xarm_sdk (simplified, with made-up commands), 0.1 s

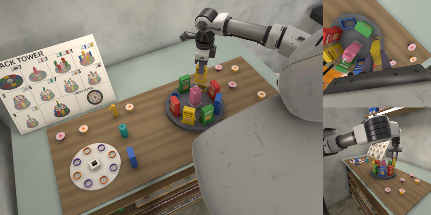R 715 -133 150, 0 0 -100, 76 -65 0, 21. Base. Camera 82 297 862, 58 -22 -78, -42 -91 -6
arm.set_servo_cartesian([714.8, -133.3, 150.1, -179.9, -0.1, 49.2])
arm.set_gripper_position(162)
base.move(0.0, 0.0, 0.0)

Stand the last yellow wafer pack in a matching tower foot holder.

arm.set_servo_cartesian([714.6, -133.5, 128.0, -180.2, -0.2, 45.5])
arm.set_gripper_position(125)
